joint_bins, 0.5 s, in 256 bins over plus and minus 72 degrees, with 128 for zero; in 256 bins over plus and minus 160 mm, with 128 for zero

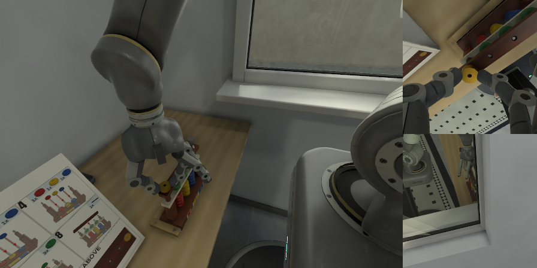R joints 27 14 33 135 -23 39 136, 425 23 174, 0 0 -100, -64 -77 0, 20, tips 0 -23 175, 30 94 176, 0 20 177, -30 97 176. Torso joints 721. Base. Camera 216 230 511, 36 -72 -59, -91 -42 -5

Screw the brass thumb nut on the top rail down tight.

137 129 138 128 123 129 82 54 128 118 130 128 134 125 128 141 131 128 134 125 128 128 128 128
